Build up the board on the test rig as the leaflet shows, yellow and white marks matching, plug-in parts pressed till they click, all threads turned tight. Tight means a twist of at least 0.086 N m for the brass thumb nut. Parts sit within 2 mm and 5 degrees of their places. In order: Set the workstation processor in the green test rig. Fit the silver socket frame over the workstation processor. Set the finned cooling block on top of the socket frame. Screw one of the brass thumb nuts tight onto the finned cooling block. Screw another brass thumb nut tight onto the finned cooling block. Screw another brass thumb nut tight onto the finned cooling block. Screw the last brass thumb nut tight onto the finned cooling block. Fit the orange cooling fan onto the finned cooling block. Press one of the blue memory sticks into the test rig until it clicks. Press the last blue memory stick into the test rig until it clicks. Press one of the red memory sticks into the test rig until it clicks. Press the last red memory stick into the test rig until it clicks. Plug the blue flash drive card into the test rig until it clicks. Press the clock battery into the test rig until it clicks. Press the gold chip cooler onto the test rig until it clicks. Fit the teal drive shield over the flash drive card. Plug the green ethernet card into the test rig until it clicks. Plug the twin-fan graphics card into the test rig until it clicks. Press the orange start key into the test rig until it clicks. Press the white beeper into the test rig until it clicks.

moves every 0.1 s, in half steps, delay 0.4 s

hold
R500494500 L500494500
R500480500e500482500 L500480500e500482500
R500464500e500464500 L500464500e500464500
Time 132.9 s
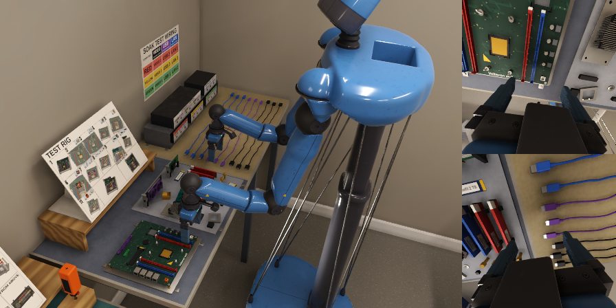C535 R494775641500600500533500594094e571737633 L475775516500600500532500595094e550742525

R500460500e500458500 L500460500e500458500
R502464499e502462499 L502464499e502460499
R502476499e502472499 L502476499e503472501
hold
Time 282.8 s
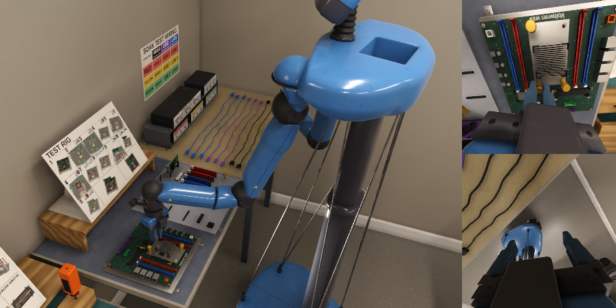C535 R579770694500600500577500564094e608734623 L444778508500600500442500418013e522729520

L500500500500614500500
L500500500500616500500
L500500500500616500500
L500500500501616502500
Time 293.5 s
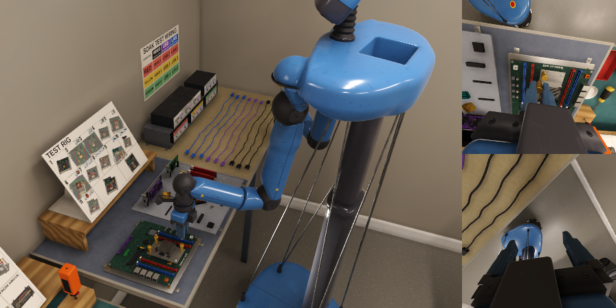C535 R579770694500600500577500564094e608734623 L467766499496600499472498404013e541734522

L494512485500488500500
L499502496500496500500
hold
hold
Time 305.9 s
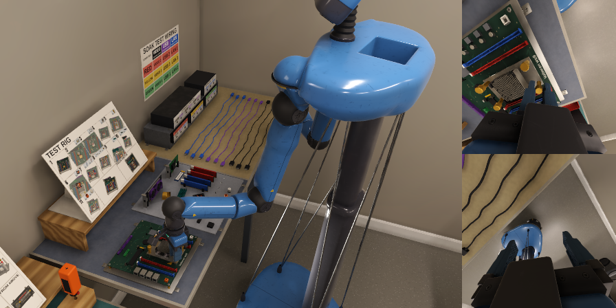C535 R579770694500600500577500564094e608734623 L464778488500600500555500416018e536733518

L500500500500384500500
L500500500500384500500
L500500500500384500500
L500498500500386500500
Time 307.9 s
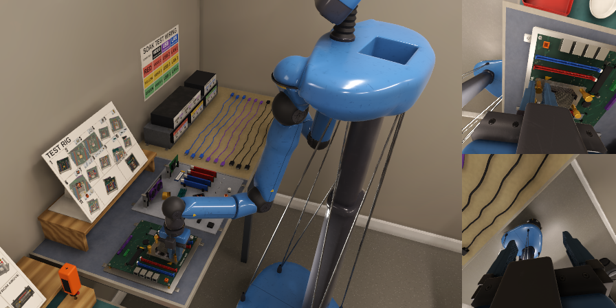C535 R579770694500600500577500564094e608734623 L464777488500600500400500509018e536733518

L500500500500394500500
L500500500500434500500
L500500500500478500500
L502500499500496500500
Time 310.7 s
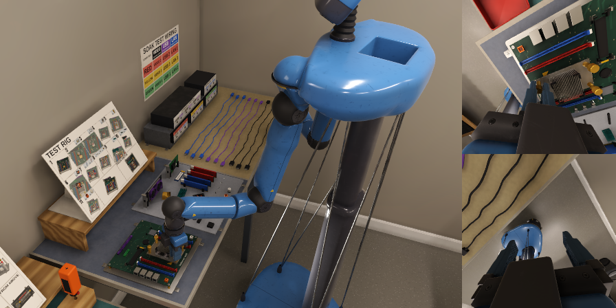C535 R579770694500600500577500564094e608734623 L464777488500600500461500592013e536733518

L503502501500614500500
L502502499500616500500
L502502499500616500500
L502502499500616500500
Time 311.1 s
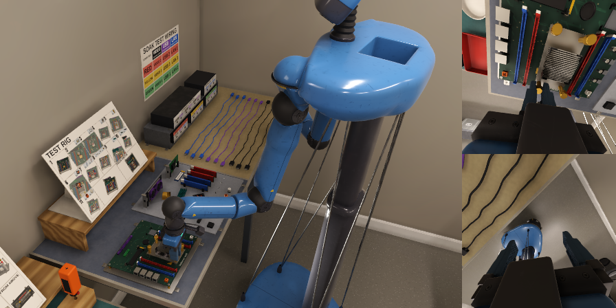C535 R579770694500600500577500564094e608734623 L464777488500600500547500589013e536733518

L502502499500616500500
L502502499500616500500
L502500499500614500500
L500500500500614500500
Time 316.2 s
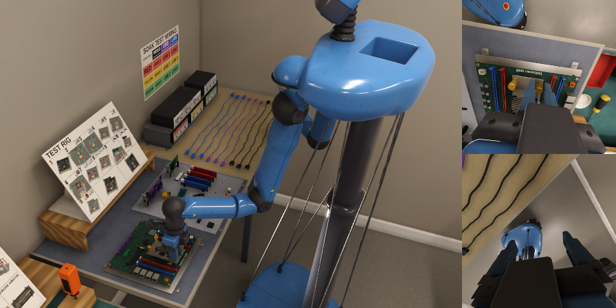C535 R579770694500600500577500564094e608734623 L464778488500600500464500407014e536733518

L500500500500550500500
L500500500500594500500
L500500500500612500500
L501500502502614499500
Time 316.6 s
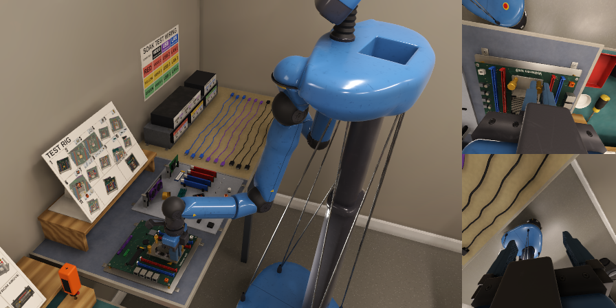C535 R579770694500600500577500564094e608734623 L464778488500600500464500407013e536733518

L501500502502614499500
L501500502500616500500
L501500502500616500500
L501500502500614500500
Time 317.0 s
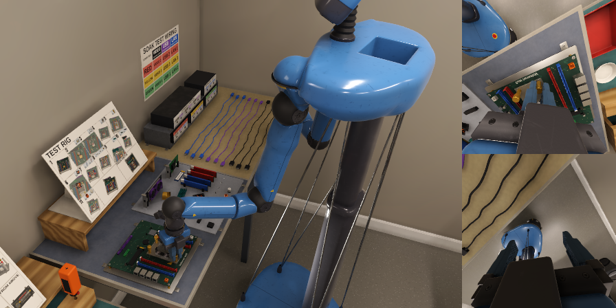C535 R579770694500600500577500564094e608734623 L464778488500600500412500452013e536733518

L501500502500614500500
L501500502500616500500
L503500501500616500500
L503500501500616500500
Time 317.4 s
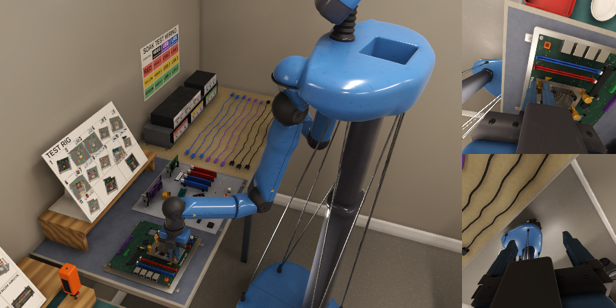C535 R579770694500600500577500564094e608734623 L464778488500600500407500538013e536733519

L503500501500616500500
L503500501500616500500
L503500501500614500500
L503500501500616500500
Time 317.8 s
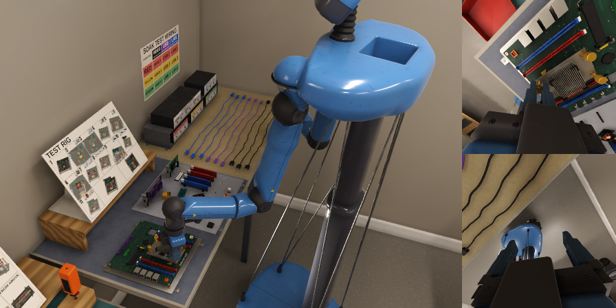C535 R579770694500600500577500564094e608734623 L464778488500600500482500598013e536733519

L502500499500616500500
L502500499500614500500
L502500499500614500500
L500500500500616500500
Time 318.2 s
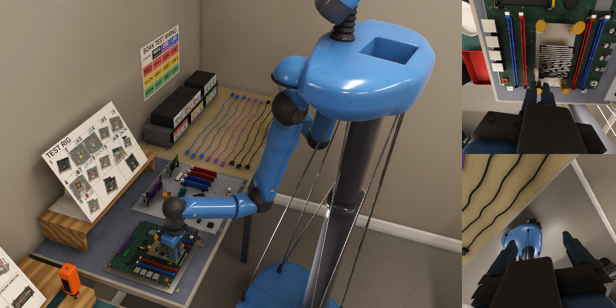C535 R579770694500600500577500564094e608734623 L464778488500600500565500576013e536733519

L500500500500616500500
L500500500500616500500
L500500500500616500500
L500500500500606500500
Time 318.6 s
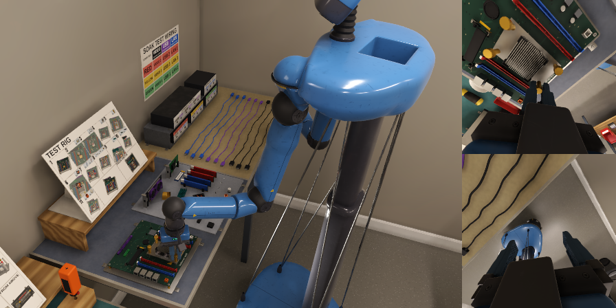C535 R579770694500600500577500564094e608734623 L464778488500600500600500497013e536733518

L500500500500566500500
hold
hold
L500500500500500500500
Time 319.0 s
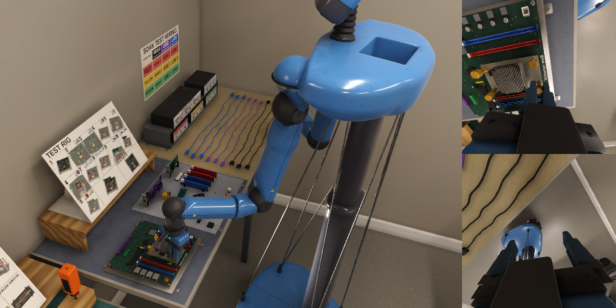C535 R579770694500600500577500564094e608734623 L464778488500600500570500429013e536733518

hold
L500500500500500500510
L500500500500500500505
hold
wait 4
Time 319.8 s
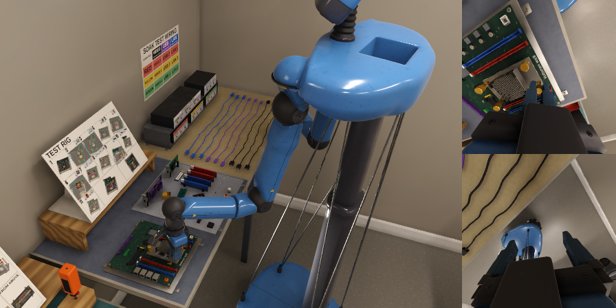C535 R579770694500600500577500564094e608734623 L464778488500600500555500416013e536733518

hold
L500500500500492500500
L500498500500450500500
L500498500500406500500
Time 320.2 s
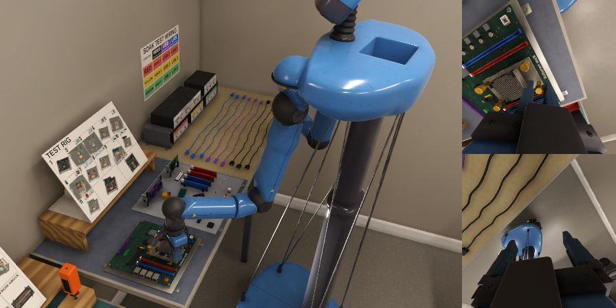C535 R579770694500600500577500564094e608734623 L464778488500600500555500416023e536733518

L502500499500390500500
L502500499500386500500
L500498500500384500500
L500498500500384500500
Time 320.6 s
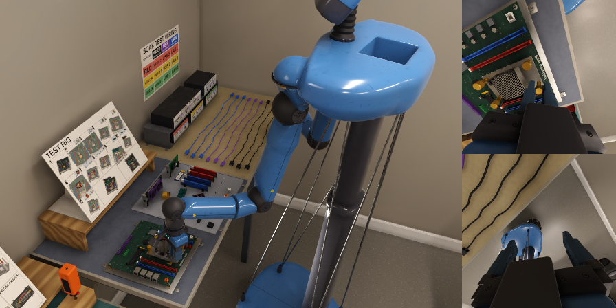C535 R579770694500600500577500564094e608734623 L464778488500600500568500427018e536733518

L500500500500384500500
L500500500500384500500
L500500500500386500500
L500500500502386499500
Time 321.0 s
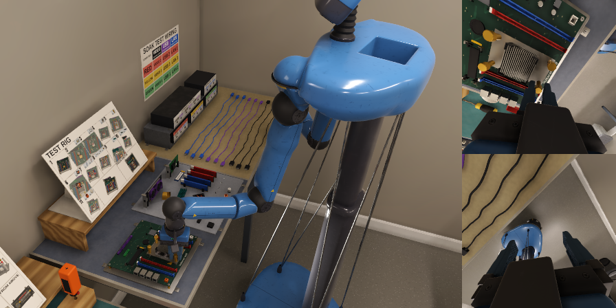C535 R579770694500600500577500564094e608734623 L464778488500600500600500505018e536733518

L500500500502384499500
L500500500499384498500
L500500500499384498500
L500498500500384500500
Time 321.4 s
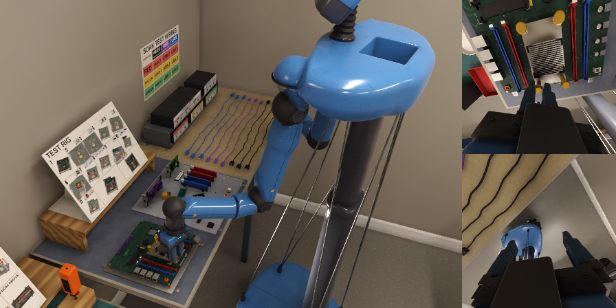C535 R579770694500600500577500564094e608734623 L464778488500600500550500587018e536733519

L500498500500386500500
L500500500500386500500
L500500500500386500500
L502500499500384500500
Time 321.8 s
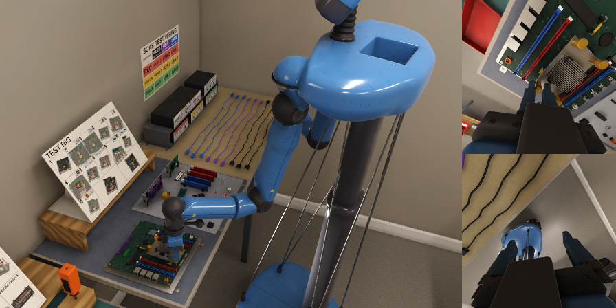C535 R579770694500600500577500564094e608734623 L464778488501600500474500597018e536733518

L502500499500384500500
L500500500500384500500
L500498500500384500500
L500498500500386500500
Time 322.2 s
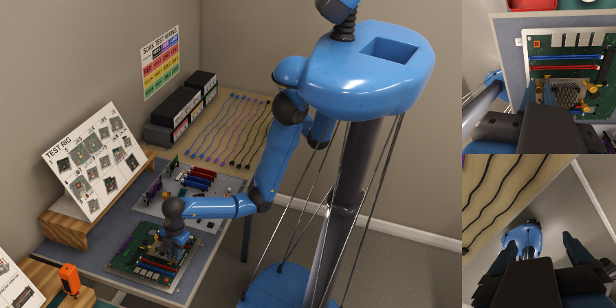C535 R579770694500600500577500564094e608734623 L464778488500600500409500541018e536733518

L500500500500386500500
L500500500500392500500
L500500500500434500500
L500500500500478500500
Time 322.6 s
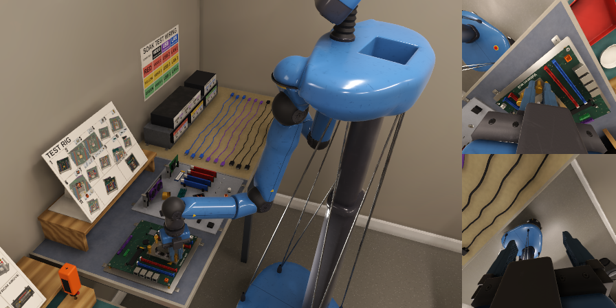C535 R579770694500600500577500564094e608734623 L464778488500600500416500445018e536733518

hold
hold
L500498500500500500482
hold
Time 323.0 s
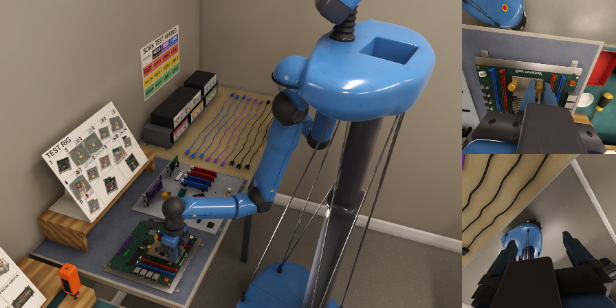C535 R579770694500600500577500564094e608734623 L464778488500600500464500407018e536733518

L500500500
hold
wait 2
L500500500500528500500
L500500500500574500500
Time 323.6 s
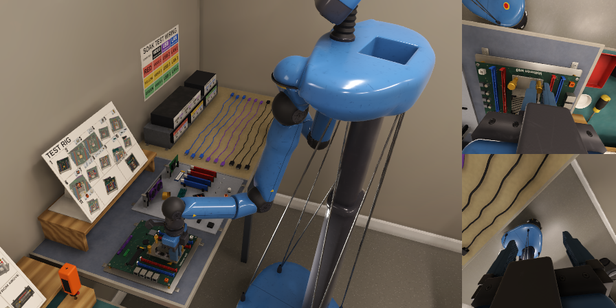C535 R579770694500600500577500564094e608734623 L464778488500600500464500407014e536733518

L500500500500604500500
L500500500500614500500
L500500500500616500500
L500500500500616500500
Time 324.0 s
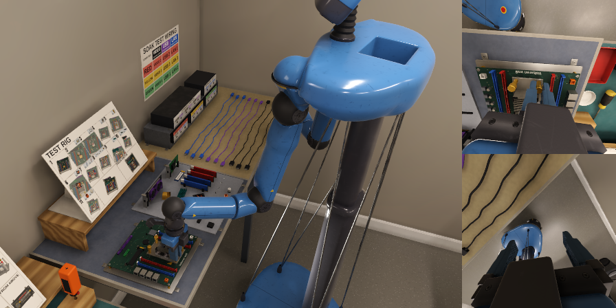C535 R579770694500600500577500564094e608734623 L464778488500600500441500419013e536733518

L500502500501616502500
L500502500501614502500
L500502500500614500500
L500502500500616500500
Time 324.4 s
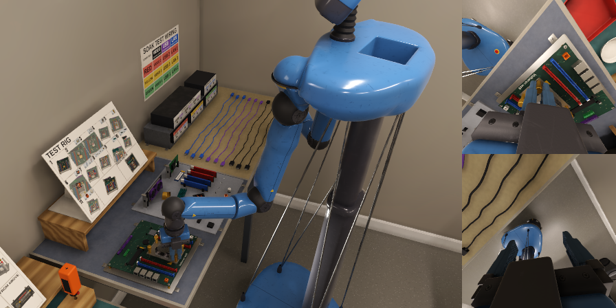C535 R579770694500600500577500564094e608734623 L464778488501600500400501494013e536733518

L500502500500616500500
L500502500500614500500
L500502500500616500500
L500500500500616500500
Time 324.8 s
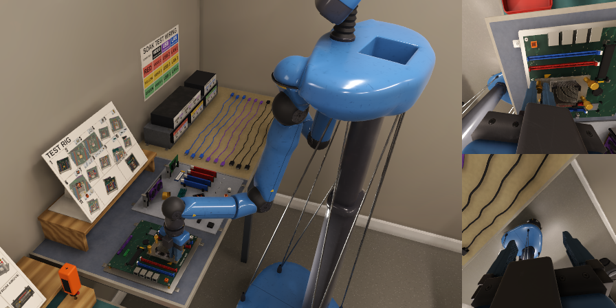C535 R579770694500600500577500564094e608734623 L464778488500600500433500574013e536733518

L502500499500616500500
L500500500500618500500
L500500500500618500500
L500500500500618500500
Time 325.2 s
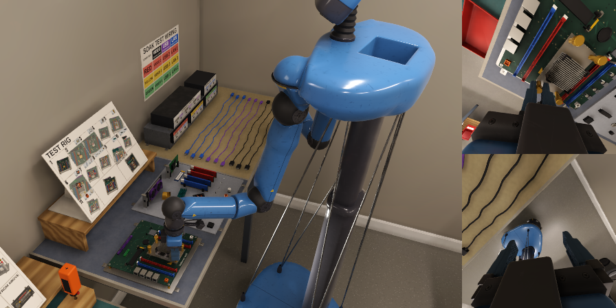C535 R579770694500600500577500564094e608734623 L464778488500600500514500599013e536733518

L500500500500616500500
L501500502500616500500
L501500502500616500500
L502500499500618500500
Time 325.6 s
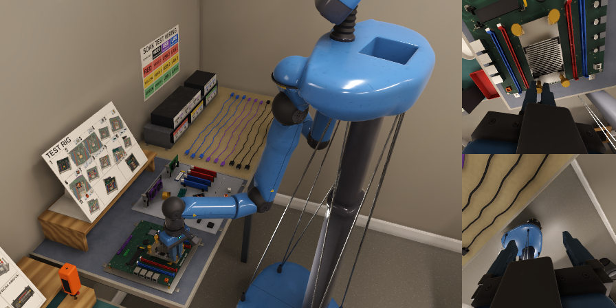C535 R579770694500600500577500564094e608734623 L464778488500600500579500561014e536733518

L502500499500590500500
L500500500500544500500
hold
hold
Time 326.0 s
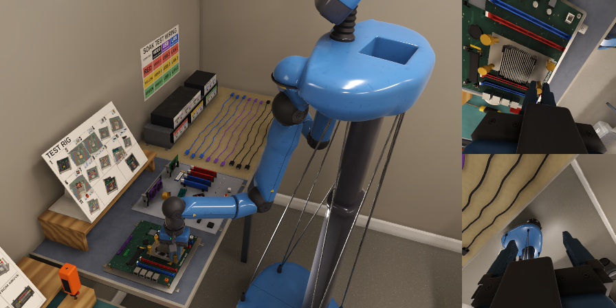C535 R579770694500600500577500564094e608734623 L464778488500600500594500466014e536733519

L500500500500500500510
L500500500500500500506
hold
hold
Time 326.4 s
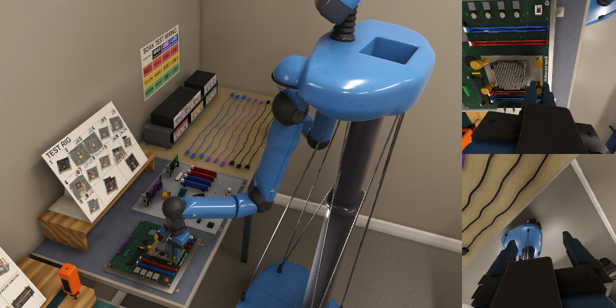C535 R579770694500600500577500564094e608734623 L464778488500600500586500449013e536733519

hold
hold
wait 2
L501478504
L503458514500498500509
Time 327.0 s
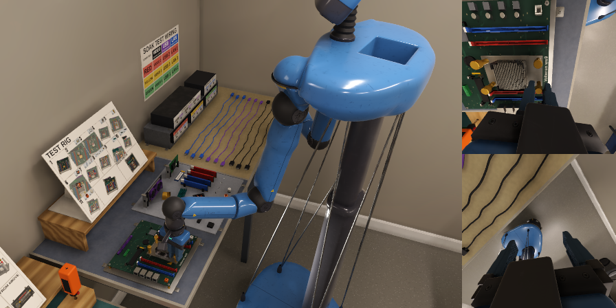C535 R579770694500600500577500564094e608734623 L464778488500600500586500449019e536733519

L508464548500486500500
L514480587500474500518
L518494609502470499500
L521504616502468499518
L522510618500466500500
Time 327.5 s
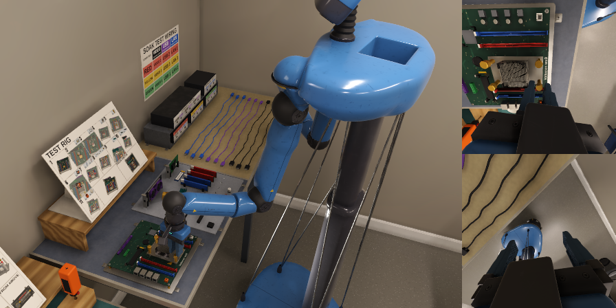C535 R579770694500600500577500564094e608734623 L465772493500600500588500453019e537733520

L520514619502466499509
L520516617502466499500
L520516617502466499506
L520516619502466499500
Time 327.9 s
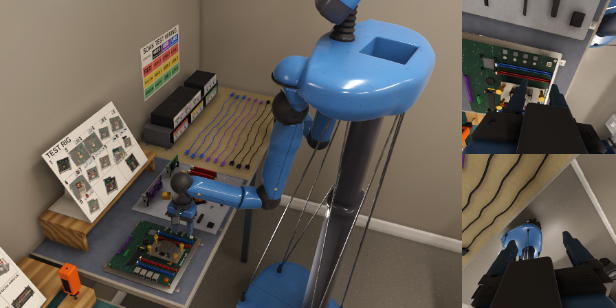C535 R579770694500600500577500564094e608734623 L469771515500600499596500473047e544734524

L520516617502466499500
L518516613502468499500
L517518609502470499500
L516516597503472501500
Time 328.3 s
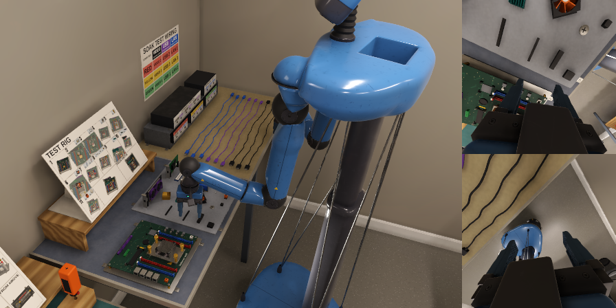C535 R579770694500600500577500564094e608734623 L473775541500600499600500499062e549735526

L512514581503476501500
L510510560502482499500
L506506543502488499500
L502504523
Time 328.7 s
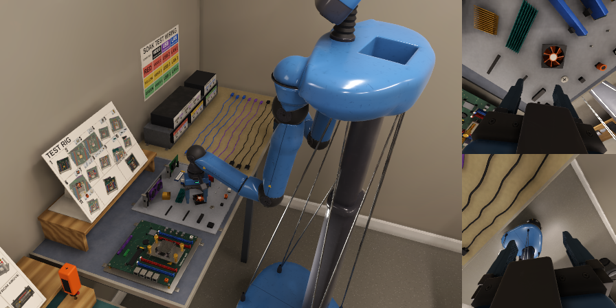C535 R579770694500600500577500564094e608734623 L477779568500600499597500525062e546734529

hold
L500500500
hold
hold
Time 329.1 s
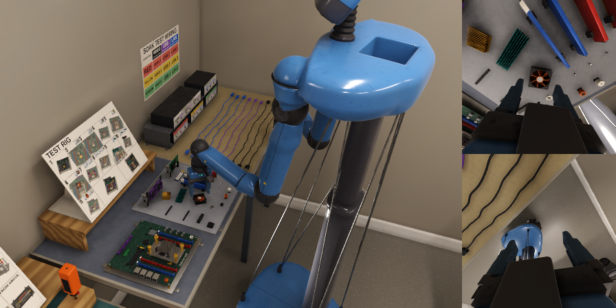C535 R579770694500600500577500564094e608734623 L479780577500600500594500534062e543734531

L500514500
L499528503
L498530501
L500526500
L502524499
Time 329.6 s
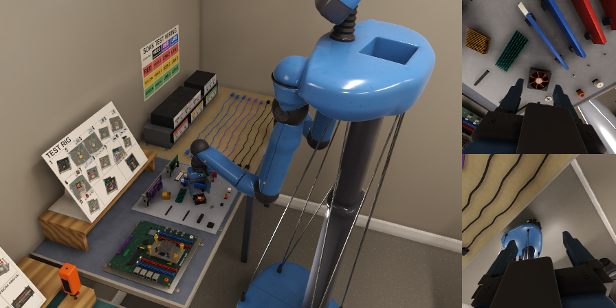C535 R579770694500600500577500564094e608734623 L479782578500600500594500534062e543734531

L500520500
L500512500
hold
hold
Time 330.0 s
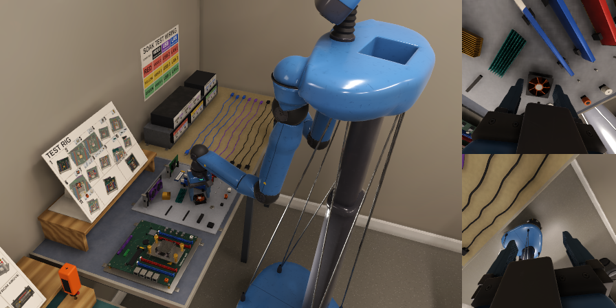C535 R579770694500600500577500564094e608734623 L479788578500600500594500534062e544734531

hold
L500498500500500500460
L500498500500500500460
L500500500500500500460
L500500500500500500460
L500500500500500500490
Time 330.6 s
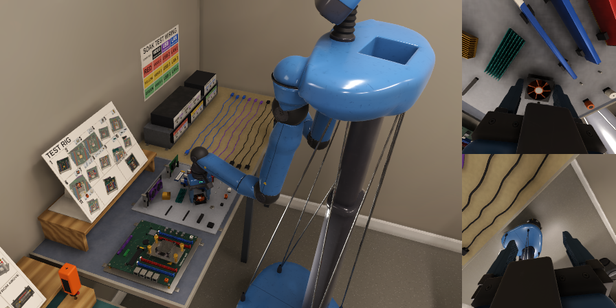C535 R579770694500600500577500564094e608734623 L479790578500600500594500534062e544734531

L500500500500500500490
L500500500500500500490
hold
hold
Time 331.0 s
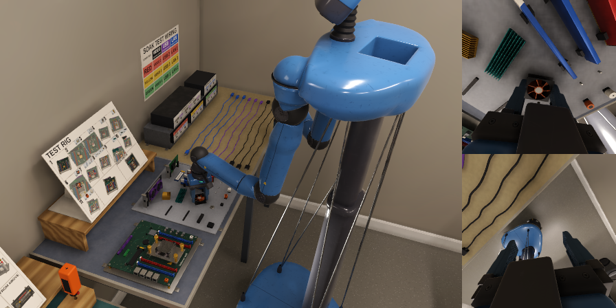C535 R579770694500600500577500564094e608734623 L479790578500600500594500534049e543734531

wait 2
L499478492500498500500
L494456479500494500500
L483456444500482500500
L472468410500470500500
L466472389497464499500
L463472381497462499500
L462474380498462501500
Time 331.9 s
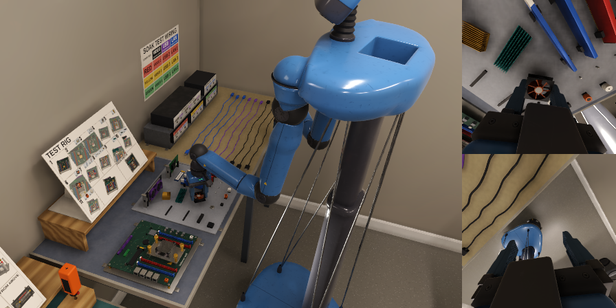C535 R579770694500600500577500564094e608734623 L478783574500600501593500538049e544734531

L462476380498462501500
L462476380498460501500
L460474380498460501500
L463476381497464499500
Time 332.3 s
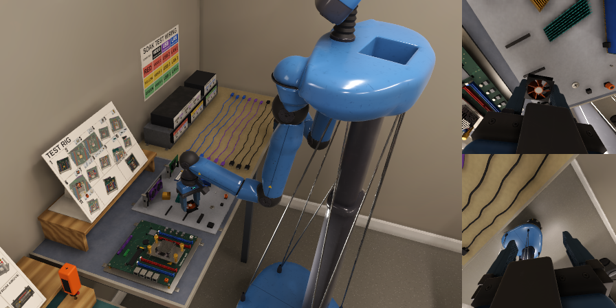C535 R579770694500600500577500564094e608734623 L469776546500600501576499565049e545734527

L464480385497466499500
L467488399498468501500
L472496416498472501500
L479498435498478501500
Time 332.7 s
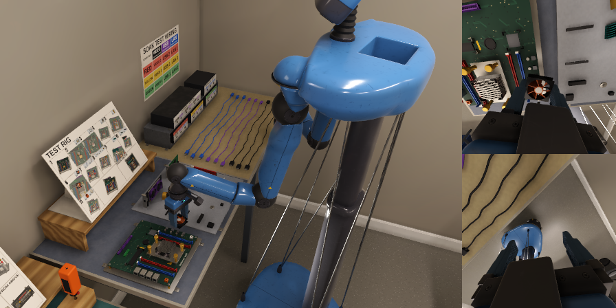C535 R579770694500600500577500564094e608734623 L461771520501600501554499584049e537733524

L485498456498486501500
L491498478
L497500493500498500500
hold
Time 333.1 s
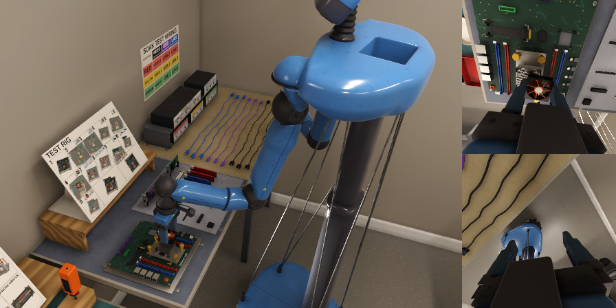C535 R579770694500600500577500564094e608734623 L455770501500600500535499594049e529732519

hold
hold
hold
hold
